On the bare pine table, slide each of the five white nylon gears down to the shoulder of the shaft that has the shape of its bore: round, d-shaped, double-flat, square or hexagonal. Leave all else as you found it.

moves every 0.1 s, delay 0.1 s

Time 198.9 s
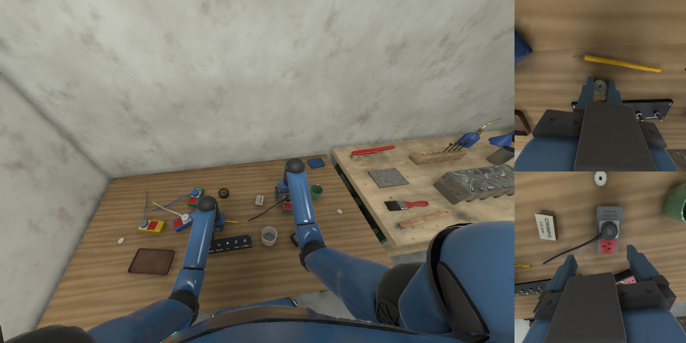C549 R538681370499600504599500515094e548646292 L453704338500600501600500493025e448652259

L500506497
hold
L500503499
hold
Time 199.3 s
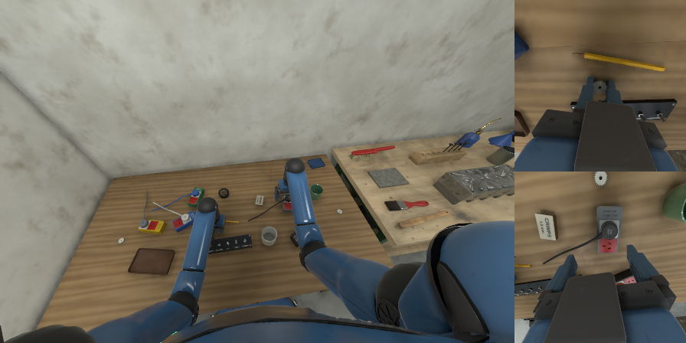C549 R538681370499600504599500515094e548646292 L453705338500600500600500493025e448652258

hold
L500502499499500500513
hold
hold
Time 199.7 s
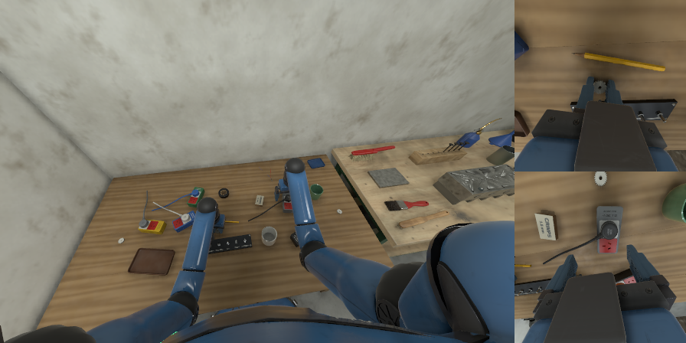C549 R538681370499600504599500515094e548646292 L453705337500600500600500493025e448652258

hold
hold
hold
hold
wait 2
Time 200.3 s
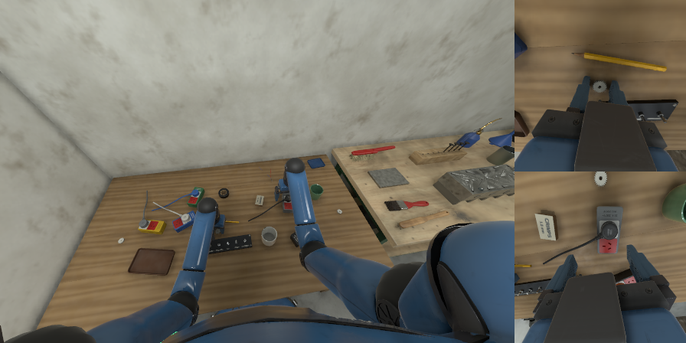C549 R538681370499600504599500515094e548646292 L453706337500600499600499493038e448652258

L499501500
L499502500501500500462
hold
L499502499
hold
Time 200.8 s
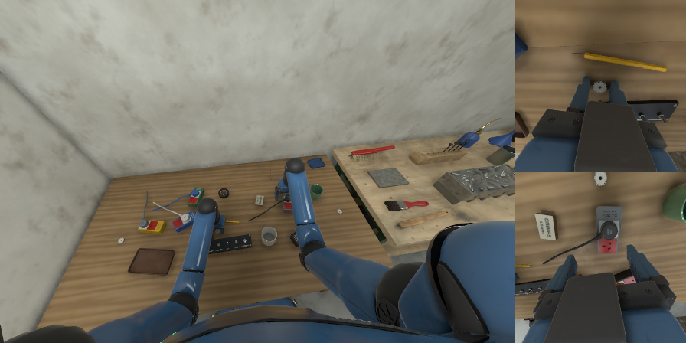C549 R538681370499600504599500515094e548646292 L453706337500600501600500493036e447652258

L500502499499500500500
hold
hold
hold
L501489498
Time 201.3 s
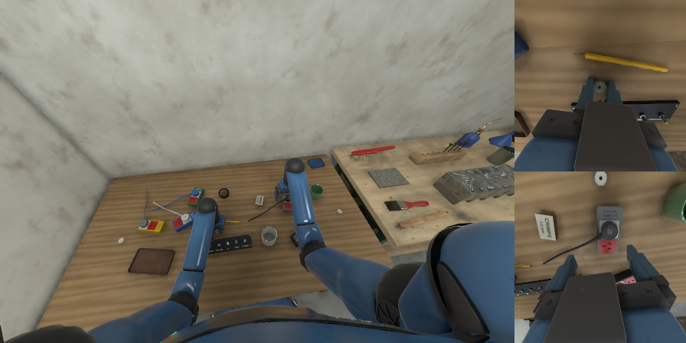C549 R538681370499600504599500515094e548646292 L453706337500600500600500493025e447652258

L502476496500501500500
L503468490500507500500
L504468482500513500500
L507480472500515500500
